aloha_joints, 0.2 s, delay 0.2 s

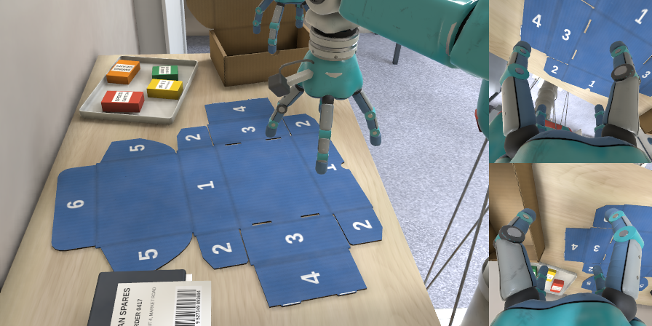R joints 88 67 -58 93 99 -105 -12, 498 -302 153, 0 -1 -100, 51 86 -1, 119, tips 0 -66 123, 66 0 124, 0 66 124, -66 0 123. L joints 117 41 -88 82 -63 88 52, 491 83 172, 0 0 -100, 98 -19 0, 126, tips 0 73 123, 73 0 123, 0 -73 123, -73 0 123. Torso joints 308. Base. Camera 631 665 573, -4 -79 -61, -100 5 0
[2.044, 0.714, -1.543, 1.431, -1.101, 1.531, 0.908, 1.00, 0.000, 0.073, 0.123, 0.073, 0.000, 0.123, 0.000, -0.073, 0.123, -0.073, 0.000, 0.123, 1.535, 1.161, -1.016, 1.623, 1.724, -1.830, -0.207, 0.95, 0.000, -0.066, 0.123, 0.066, 0.000, 0.124, 0.000, 0.066, 0.124, -0.066, 0.000, 0.123, 0.308, 0.000, 0.000, 0.000]

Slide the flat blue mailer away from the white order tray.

[2.045, 0.719, -1.542, 1.437, -1.099, 1.528, 0.917, 1.00, 0.000, 0.073, 0.123, 0.073, 0.000, 0.123, 0.000, -0.073, 0.123, -0.073, 0.000, 0.123, 1.534, 1.162, -1.014, 1.626, 1.725, -1.830, -0.212, 0.95, 0.000, -0.067, 0.124, 0.067, 0.000, 0.123, 0.000, 0.067, 0.123, -0.067, 0.000, 0.123, 0.308, 0.041, -0.006, 0.195]
